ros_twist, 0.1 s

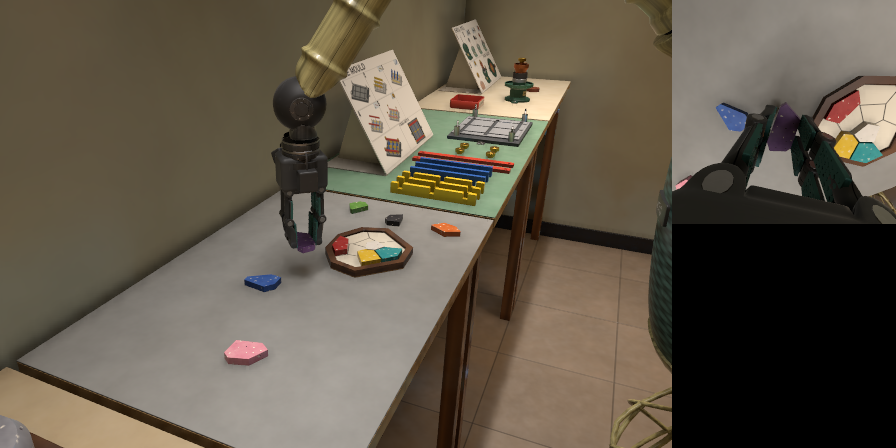R 733 -89 79, 1 0 -100, -79 -61 -1, 31. Camera 356 755 517, 32 -85 -42, -94 -34 -1

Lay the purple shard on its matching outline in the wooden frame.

twist: {linear: {x: -0.067, y: -0.176, z: 0.007}, angular: {x: 0.03, y: -0.03, z: -1.46}}
gripper: {position: 0.028}
